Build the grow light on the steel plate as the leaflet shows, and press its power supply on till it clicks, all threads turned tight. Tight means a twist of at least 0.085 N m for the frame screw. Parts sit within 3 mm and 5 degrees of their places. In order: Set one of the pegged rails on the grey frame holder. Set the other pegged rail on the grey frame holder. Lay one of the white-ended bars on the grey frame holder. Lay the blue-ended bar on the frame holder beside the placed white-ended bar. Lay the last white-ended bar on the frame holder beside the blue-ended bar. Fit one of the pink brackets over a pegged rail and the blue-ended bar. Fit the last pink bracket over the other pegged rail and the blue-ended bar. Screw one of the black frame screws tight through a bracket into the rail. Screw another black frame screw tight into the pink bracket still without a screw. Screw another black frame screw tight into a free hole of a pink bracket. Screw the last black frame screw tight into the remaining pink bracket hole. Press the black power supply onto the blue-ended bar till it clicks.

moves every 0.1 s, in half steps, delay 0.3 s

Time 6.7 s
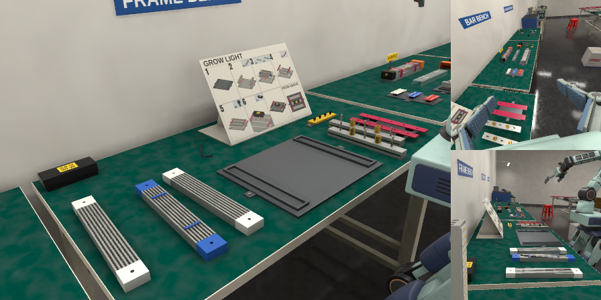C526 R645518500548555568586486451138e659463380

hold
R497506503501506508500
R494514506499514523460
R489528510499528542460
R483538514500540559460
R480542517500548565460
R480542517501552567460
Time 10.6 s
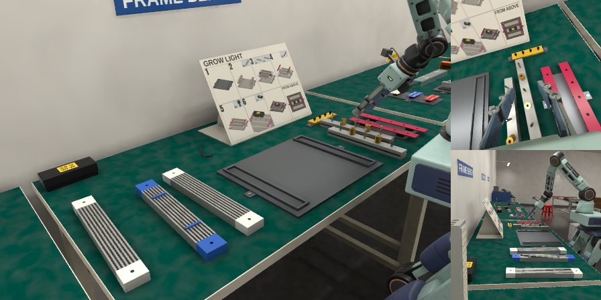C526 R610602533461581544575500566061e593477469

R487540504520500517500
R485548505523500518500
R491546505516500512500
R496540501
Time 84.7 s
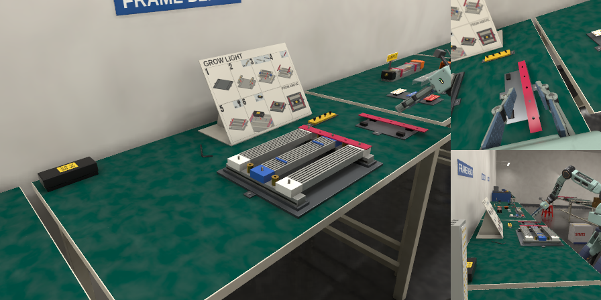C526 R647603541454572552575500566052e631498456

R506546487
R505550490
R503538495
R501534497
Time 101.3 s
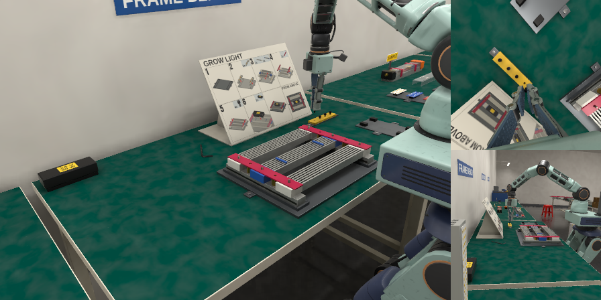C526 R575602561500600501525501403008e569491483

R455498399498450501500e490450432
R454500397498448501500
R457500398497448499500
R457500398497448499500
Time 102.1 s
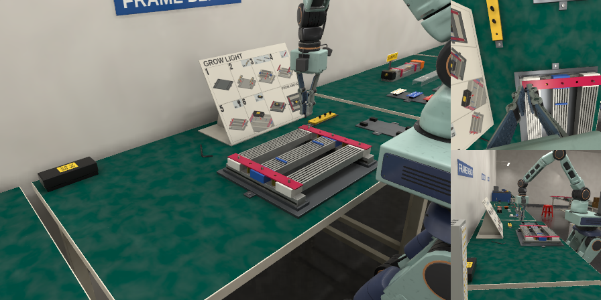C526 R557596519500600500584500446008e570468454

R456500397498448501500e516478451
R458500398498448501500e517480455
R457498398498448501500
R457500398498448501500
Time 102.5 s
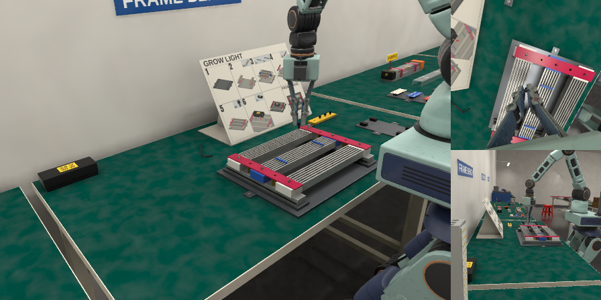C526 R547596496500600501598500482008e574461442

R457500398498450501500
R457500398500450500500
R457500400500448500500
R458504402498450501500
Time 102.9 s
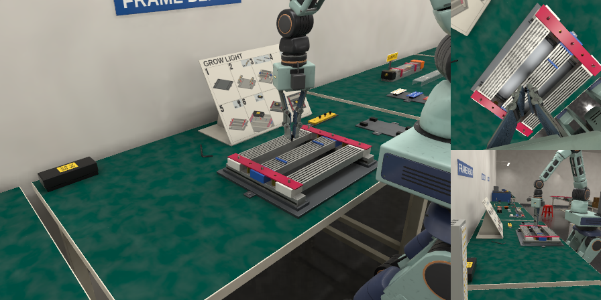C526 R538596473500600500598500522008e577458433

R463518411498454501500e479506473
R468532426498462501500e466514479
R478536452498476501500
R491532480498490501500
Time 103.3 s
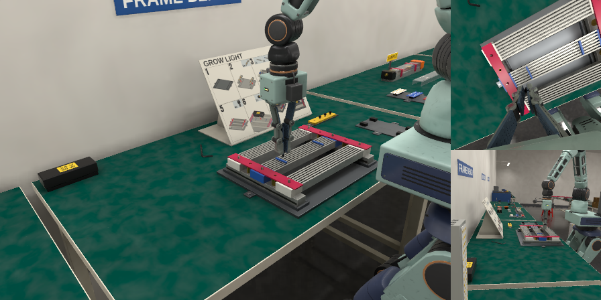C526 R528599450500600501581499559008e576458426

R498518494
hold
R500504500500500500500
hold
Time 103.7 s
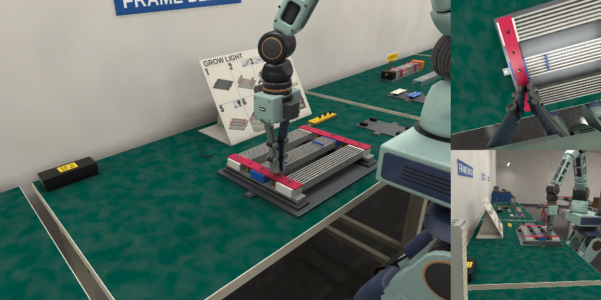C526 R526604445500600500576500565008e570460425

R498504501
R496504499
R491504499
R489506499
R490508501
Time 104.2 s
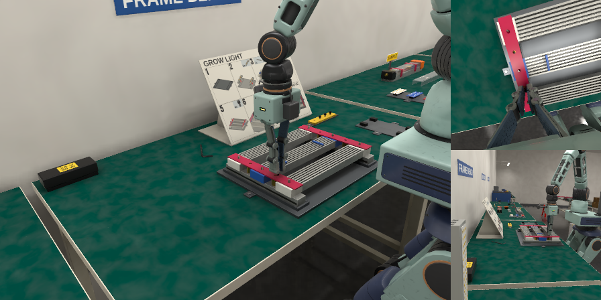C526 R526604445500600500575500566008e570461425

R492514501
R496518501
R496522501
R498524501
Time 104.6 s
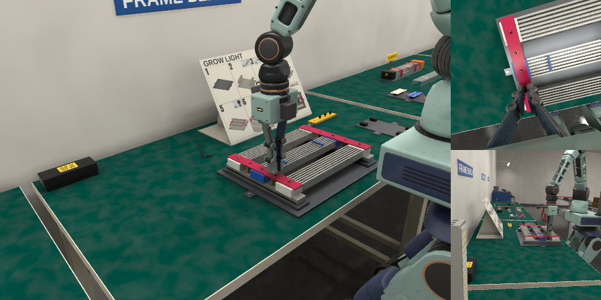C526 R524604445501600500575500566008e569461425

hold
R497524499
hold
hold
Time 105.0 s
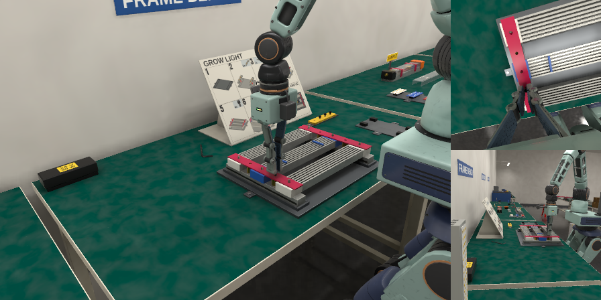C526 R524604445500600500575500566008e569461426

R497512499
R499500498
R499492498
R501486502
R501494502
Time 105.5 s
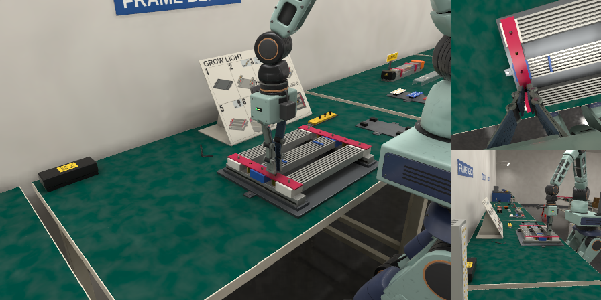C526 R524604445500600500575500566008e569461425

R500506500
R500508500
hold
hold
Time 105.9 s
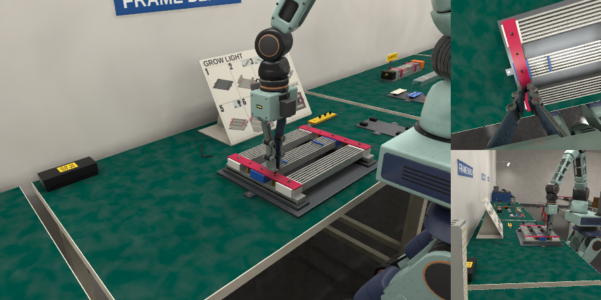C526 R524602445500600500576500565008e570461425

hold
R498504501
R499508503
R501510502
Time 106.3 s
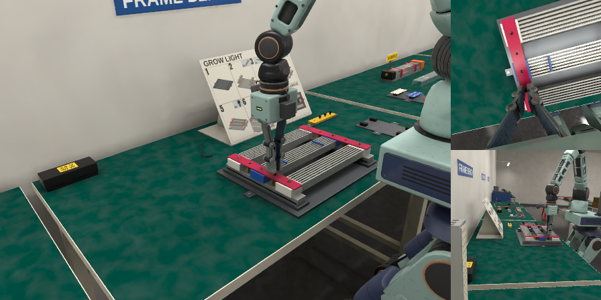C526 R524603445500600500576500565008e570461426

R500510500
R500508500
R498508501
hold
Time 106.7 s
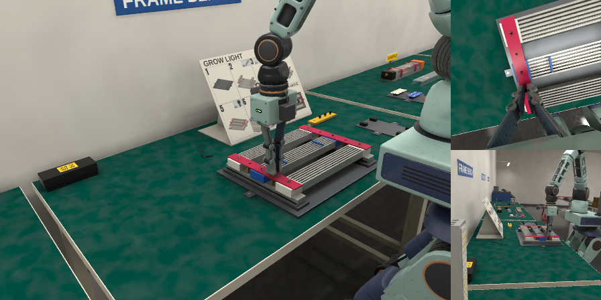C526 R524605445500600500576500565008e568462426

hold
R498506501502550499500
R498506501502600499500
R497508499501618497500
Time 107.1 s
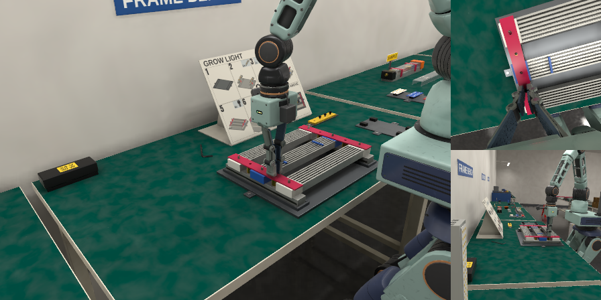C526 R524605445500600500578500562008e568462426

R497508499501620497500e483512459
R496508499501620497500e481512456
R495508497502618499500e483512459
R493508498502620499500
